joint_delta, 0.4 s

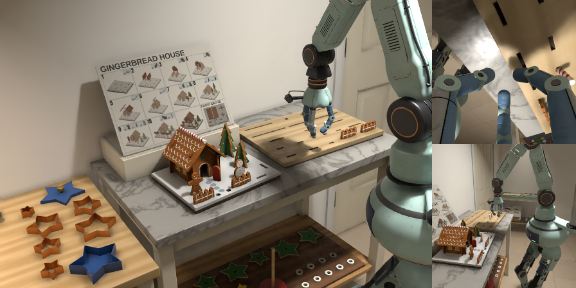R joints 39 10 131 7 34 55, 262 -224 970, 0 -1 -100, -17 -98 1, 28, tips 0 -22 146, 19 11 147, -19 11 146. Torso joints 289. Camera 101 1226 1628, 30 -85 -44, -95 -31 -5

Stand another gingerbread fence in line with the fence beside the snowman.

R688559450529513316500t500500500i500500499m500500500
